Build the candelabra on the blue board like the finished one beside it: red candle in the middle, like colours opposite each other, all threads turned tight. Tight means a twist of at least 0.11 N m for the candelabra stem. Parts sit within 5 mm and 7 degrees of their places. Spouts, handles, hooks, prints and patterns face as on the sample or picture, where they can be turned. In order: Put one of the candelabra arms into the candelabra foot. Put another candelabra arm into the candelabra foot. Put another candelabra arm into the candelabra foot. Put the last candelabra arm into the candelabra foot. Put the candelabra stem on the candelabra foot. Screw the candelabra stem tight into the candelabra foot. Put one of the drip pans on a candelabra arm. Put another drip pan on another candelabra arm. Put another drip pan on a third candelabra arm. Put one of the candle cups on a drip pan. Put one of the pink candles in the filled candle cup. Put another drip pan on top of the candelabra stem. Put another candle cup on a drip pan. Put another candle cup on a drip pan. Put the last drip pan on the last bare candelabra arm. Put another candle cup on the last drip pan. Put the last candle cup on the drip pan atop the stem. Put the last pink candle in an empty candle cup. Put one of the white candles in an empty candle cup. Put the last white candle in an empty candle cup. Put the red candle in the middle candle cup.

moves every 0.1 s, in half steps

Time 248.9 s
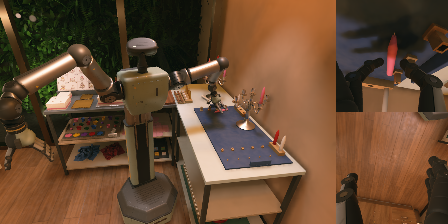C529 R360636400500600500589500545126t500425645i523574647m500574647r477574647e399549472 L618711659537592513461503592029t500524645i523398629m500477647r477397629e594591598

L499500502
L507514503502502501500
L514528503503504499500t500498500m500502500
L510536502501504498500t500495500m500506500
L501536503t500491500m500509500
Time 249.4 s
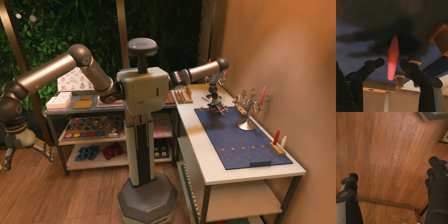C529 R360636400500600500589500545126t500425645i523574647m500574647r477574647e399549472 L620717659538592513463502593026t500523645i523398629m500479647r477397629e594594601

L499522502t500495500m500505500
Lt500501500m500506500
Lt500496499m500509497r500501501
Lt500487495i500503502m500521491r500505504
Lt500478490i500506505m500530483r500506505
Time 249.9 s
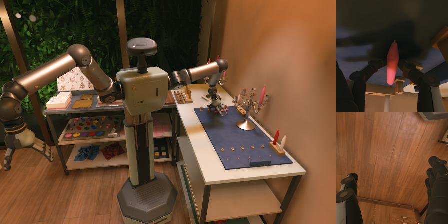C529 R360637400500600500589500545126t500425645i523574647m500574647r477574647e399549472 L620719659538592513463502593016t500519645i523399630m500485647r477399630e594596602

Lt500476489i500508507m500531482r500506505
Lt500476489i500506505m500531483r500506505
L499502497i500505503r500506505
L499500497i500504503r500507505
L499488497t500477490r500507504
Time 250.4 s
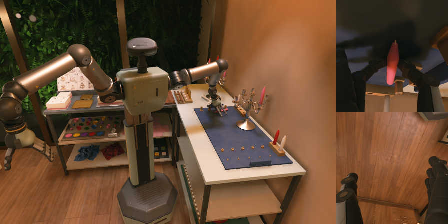C529 R360636400500600500589500545126t500425645i523574647m500574647r477574647e399549472 L620719659538592513463502593015t500518644i523411640m500486646r477408638e594596602

L498474499
L499464502t500482493i500500499m500524489r500506503
L497460501t500489496i500501501m500515494r500507504
L499448502499506504500m500514494r500507504
L499438502497514507500i500504502r500506503
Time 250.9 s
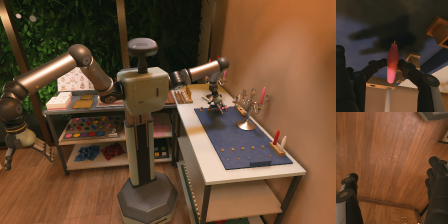C529 R360636400500600500589500545126t500425645i523574647m500574647r477574647e399549472 L620710659537592512465502594016t500518644i523412640m500485647r477418644e594591598

L504438501495522513500t500489496i500502501m500515494
L503446503493526519500t500488496i500501501m500517493
L506448502495530519500t500486495i500502501m500521491
L504452500495530519500t500484494i500502501m500524489r500501500
L506454500497530520500t500482492i500500499m500527486
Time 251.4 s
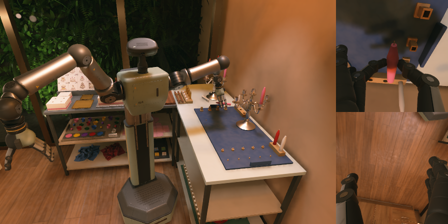C529 R360636400500600500589500545126t500425645i523574647m500574647r477574647e399549472 L621695659523597501489502599015t500518645i523416643m500485646r477422645e593588596

L507454498499530521500t500480491i500501500m500530484
L507454498499530521500t500478490i500503501m500533482
L508454496499530521500i500505502
L508456495501530522500t500478489i500505502e495488502
L508456495503530520500i500504502m500532482e491478501
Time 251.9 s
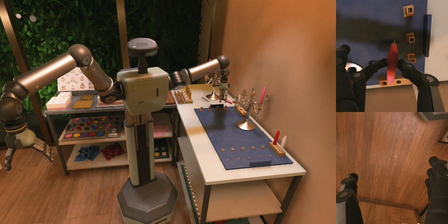C529 R360636400500600500589500545126t500425645i523574647m500574647r477574647e399549472 L623683657501600497517503598014t500517644i523420644m500485646r477423645e593587596

L508456495504530518500e489474500
L511454493506530519500e493478497
L512456492508528520500e495484492
L512458492508528520500t500484493i500501500m500525488r500501500e495486490
L512456490508530518500t500490496i500502501m500516493r500502501e497488484
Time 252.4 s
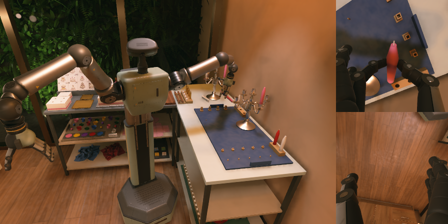C529 R360636400500600500589500545126t500425645i523574647m500574647r477574647e399549472 L626671655483598506544502590015t500517644i523423645m500485646r477423645e591582595

L512456490511530517500t500490497i500501500m500515494r500501501
L513456488511530517500
L516458487511530517500i500499500r500499500
L515458489513530516500e501494462
L514460486513530516500
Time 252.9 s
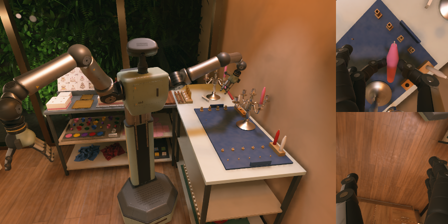C529 R360636400500600500589500545126t500425645i523574647m500574647r477574647e399549472 L631660652471593523567502574016t500518645i523422645m500485646r477423646e591581587

L514458484516530514500
L514460486517530513500
L516460485517530513500
L517460483517528513500
L517460483517530511500e500516432
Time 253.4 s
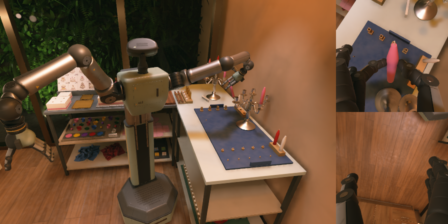C529 R360636400500600500589500545126t500425645i523574647m500574647r477574647e399549472 L636649647469583546585502552016t500518645i523422646m500485646r477423646e593584572

L517462483518530509500e496520424
L516464480519528507500
L518462481519530505500
L518462481519530505500
L518464479519530505500
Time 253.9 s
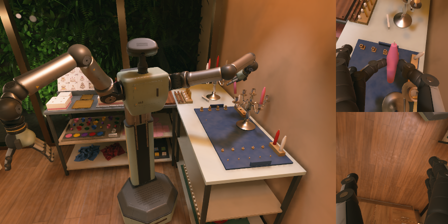C529 R360636400500600500589500545126t500425645i523574647m500574647r477574647e399549472 L641639642480571568597502526016t500518645i523422646m500485646r477423646e591593552

L520466480522530504500
L520468480523530502500
L520468480522530499500
L520470480520530499500
L520472480522530499500
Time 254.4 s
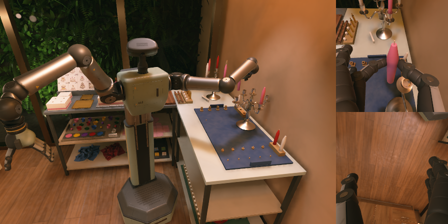C529 R360636400500600500589500545126t500425645i523574647m500574647r477574647e399549472 L648631637501555583600501497016t500518645i523422646m500485646r477423646e587609535

L523472479522528498500
L529472474520528497500
L531474473518526496500
L531482475512518496500
L527492480505510498500
